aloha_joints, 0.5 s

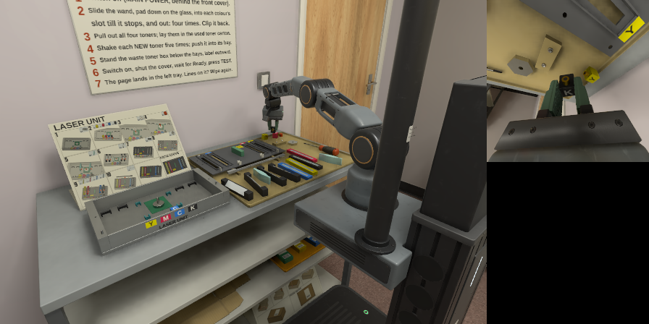R joints 13 64 38 -7 68 -142, 704 -174 91, 14 -16 -98, 76 65 1, 23. Torso joints 496. Base. Camera -320 710 495, 76 -51 -40, -57 -82 -4
[0.229, 1.124, 0.667, -0.131, 1.179, -2.471, 0.24, 0.496, 0.000, 0.000, 0.000]

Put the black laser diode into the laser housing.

[0.076, 0.843, 1.109, -0.211, 1.104, -1.941, 0.16, 0.496, 0.000, 0.000, 0.000]
